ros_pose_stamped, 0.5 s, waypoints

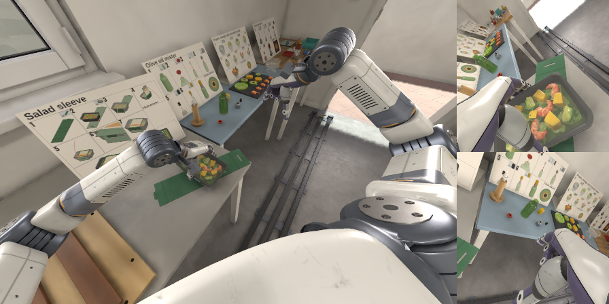R 489 -369 1000, 0 0 -100, 100 8 0, 72, tips 15 -12 123, 15 105 124, 6 44 74, -10 40 66, -21 39 60. L 465 -75 843, 3 -5 -100, -53 85 -6, 96, tips 15 16 120, 21 -111 122, 4 -108 124, -13 -110 119, -28 -102 103. Base. Camera 122 -31 1306, 60 -26 -76, -40 -92 0
right_pose: {position: {x: 0.4892, y: -0.3688, z: 0.9999}, orientation: {x: -0.679, y: -0.734, z: -0.001, w: 0.001}}
right_gripper: {position: 0.0719}
right_thumb: {thumb_x: 0.0151, thumb_y: -0.0123, thumb_z: 0.1230}
right_index: {index_x: 0.0150, index_y: 0.1054, index_z: 0.1236}
right_middle: {middle_x: 0.0061, middle_y: 0.0438, middle_z: 0.0744}
right_ring: {ring_x: -0.0100, ring_y: 0.0397, ring_z: 0.0665}
right_little: {little_x: -0.0215, little_y: 0.0388, little_z: 0.0599}
left_pose: {position: {x: 0.4652, y: -0.0746, z: 0.8426}, orientation: {x: -0.273, y: 0.961, z: -0.028, w: 0.006}}
left_gripper: {position: 0.0960}
left_thumb: {thumb_x: 0.0152, thumb_y: 0.0159, thumb_z: 0.1202}
left_index: {index_x: 0.0214, index_y: -0.1112, index_z: 0.1219}
left_middle: {middle_x: 0.0037, middle_y: -0.1078, middle_z: 0.1237}
left_ring: {ring_x: -0.0125, ring_y: -0.1101, ring_z: 0.1188}
left_little: {little_x: -0.0278, little_y: -0.1019, little_z: 0.1035}
base: {forward: 0.0000, left: 0.0000, turn_left: 0.000}

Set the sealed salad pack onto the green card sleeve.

right_pose: {position: {x: 0.4888, y: -0.3687, z: 1.0000}, orientation: {x: -0.679, y: -0.734, z: -0.001, w: 0.001}}
right_gripper: {position: 0.0718}
right_thumb: {thumb_x: 0.0149, thumb_y: -0.0120, thumb_z: 0.1231}
right_index: {index_x: 0.0154, index_y: 0.1057, index_z: 0.1242}
right_middle: {middle_x: 0.0061, middle_y: 0.0438, middle_z: 0.0743}
right_ring: {ring_x: -0.0099, ring_y: 0.0404, ring_z: 0.0658}
right_little: {little_x: -0.0214, little_y: 0.0389, little_z: 0.0596}
left_pose: {position: {x: 0.4690, y: -0.1219, z: 0.8421}, orientation: {x: -0.131, y: 0.991, z: -0.029, w: 0.000}}
left_thumb: {thumb_x: 0.0135, thumb_y: 0.0093, thumb_z: 0.1219}
left_index: {index_x: 0.0203, index_y: -0.0928, index_z: 0.1272}
left_middle: {middle_x: 0.0047, middle_y: -0.1038, middle_z: 0.1247}
left_ring: {ring_x: -0.0125, ring_y: -0.1111, ring_z: 0.1188}
left_little: {little_x: -0.0278, little_y: -0.1025, little_z: 0.1034}
base: {forward: 0.0001, left: -0.0001, turn_left: 0.000}
